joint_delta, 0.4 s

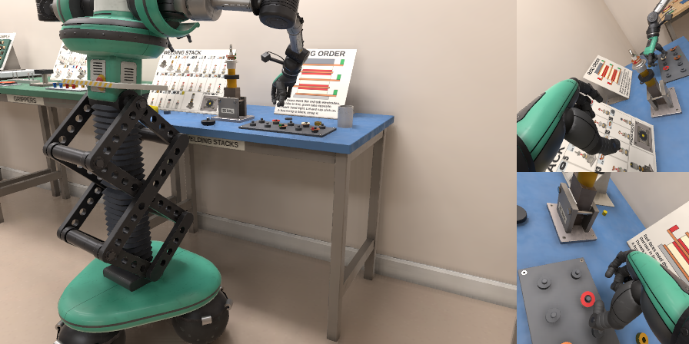R joints 88 75 -103 102 113 -39 -38, 461 -267 821, -11 9 -99, 63 77 0, 26, tips 16 18 107, 17 75 107, 6 44 74, -10 40 66, -21 39 60. L joints -4 93 12 119 138 -40 -52, 455 216 1040, 21 -37 -91, -46 78 -42, 47, tips 15 -4 125, 15 -90 125, 7 -43 74, -10 -40 66, -22 -39 60. Torso joints 241. Base. Camera -790 -1147 1049, 76 58 -30, 61 -79 -1

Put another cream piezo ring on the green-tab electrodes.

R481502493492508522481501t500500500i500500500m500500500r499500500l500500500 L498502500500503501498501t500500500i500500500m500500500r500500500l501500499 B500500500
